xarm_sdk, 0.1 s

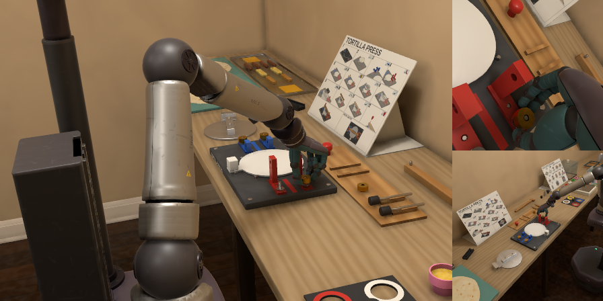R 466 401 47, -1 -1 -100, 89 46 -2, 28, tips 15 25 124, 24 69 125, 6 69 126, -10 41 60, -22 40 55. Base. Camera -12 -822 682, 20 90 -39, 97 -25 -7
arm.set_servo_cartesian([466.2, 401.1, 46.8, -179.1, 0.3, 117.5])
arm.set_gripper_position(251)
arm.move_thumb(14.6, 25.1, 124.3)
arm.move_index(24.1, 68.6, 125.2)
arm.move_middle(5.9, 68.5, 125.6)
arm.move_ring(-10.3, 41.2, 60.4)
arm.move_little(-22.0, 40.1, 55.1)
base.move(0.0, 0.0, 0.0)

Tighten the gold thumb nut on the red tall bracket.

arm.set_servo_cartesian([466.5, 401.3, 48.8, -179.9, -0.4, 128.0])
arm.set_gripper_position(173)
arm.move_thumb(14.6, 30.2, 124.3)
arm.move_index(24.0, 65.4, 125.9)
arm.move_middle(5.8, 62.5, 125.6)
arm.move_ring(-10.4, 40.2, 66.1)
arm.move_little(-21.1, 39.3, 59.2)
base.move(-0.1, 0.0, 0.0)
